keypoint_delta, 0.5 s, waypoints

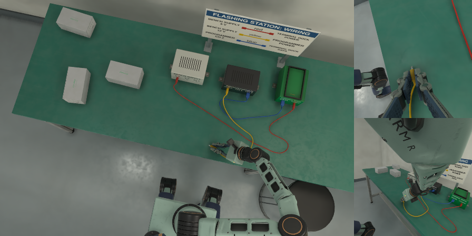R 189 1541 171, -56 79 23, 39 0 92, 10. Base. Camera 2317, 0 98 20, 100 0 0

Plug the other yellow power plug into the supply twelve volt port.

R501465510502500510494500490
